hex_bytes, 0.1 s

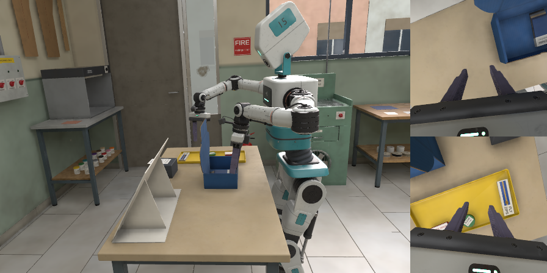R -61 502 1729, -6 99 -13, -84 2 55, 53. L 101 480 1194, -17 99 5, 26 0 97, 60. Base. Camera 1427, -1 27 96, 100 5 0

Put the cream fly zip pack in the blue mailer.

7A093682C82C81A6EE9CF80080080080080080088D800800800
